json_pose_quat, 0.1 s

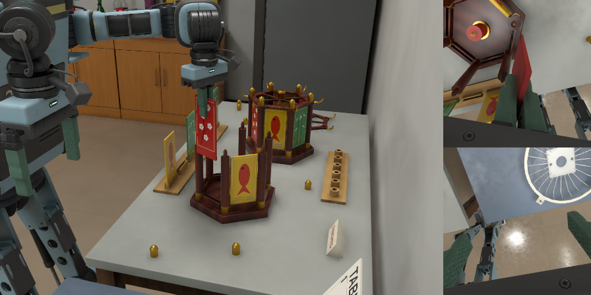R 412 -381 371, 0 0 -100, 0 -100 0, 110. L 495 113 301, 1 0 -100, -48 -88 -1, 4. Base. Camera 838 -898 690, -26 87 -42, 96 29 0
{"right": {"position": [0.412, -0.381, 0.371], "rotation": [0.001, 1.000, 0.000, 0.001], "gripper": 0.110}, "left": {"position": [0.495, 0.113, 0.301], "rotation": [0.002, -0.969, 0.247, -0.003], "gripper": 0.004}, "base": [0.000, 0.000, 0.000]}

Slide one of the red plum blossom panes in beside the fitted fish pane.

{"right": {"position": [0.412, -0.381, 0.372], "rotation": [0.000, 1.000, -0.001, 0.002]}, "left": {"position": [0.496, 0.114, 0.237], "rotation": [0.001, -0.969, 0.248, -0.003], "gripper": 0.000}}
